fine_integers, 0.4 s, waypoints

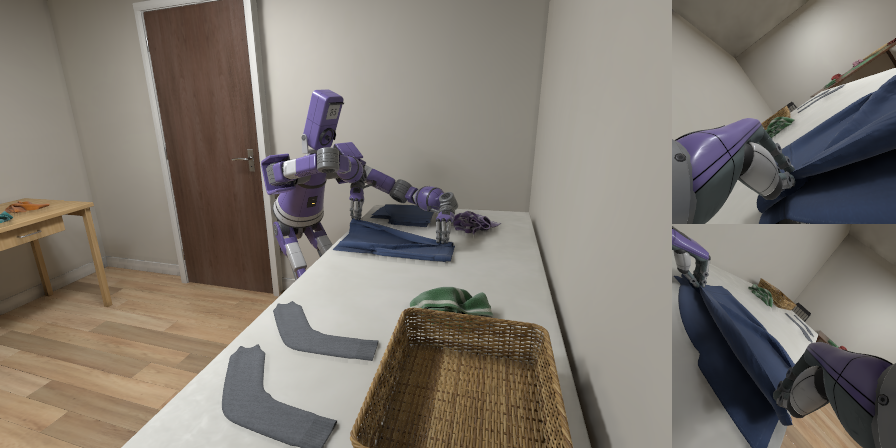R 356 80 857, 15 -19 -97, 80 -56 24, 0, tips 14 45 123, 21 48 125, 5 50 127, -12 47 122. L 730 232 814, 33 -40 -86, -58 63 -52, 0, tips 16 -37 124, 22 -50 126, 3 -47 125, -12 -47 122. Base. Camera 1892 -884 1393, -84 46 -30, 49 87 -5
35554,8043,85706,25759,13292,708,0,1428,4464,12250,2148,4848,12508,493,4990,12669,-1235,4673,12185,72990,23240,81434,-10276,26830,-7560,0,1579,-3691,12356,2168,-4979,12551,259,-4669,12497,-1238,-4722,12194,0,0,0

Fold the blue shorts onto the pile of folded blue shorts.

35343,8234,81930,25737,13338,730,0,2042,7729,10304,1810,2470,11213,495,3538,11805,-1238,4772,12191,73046,23399,80838,-10278,26827,-7561,0,2039,-7441,10318,1770,-2431,11136,503,-3588,11825,-1240,-4818,12198,7,-7,0
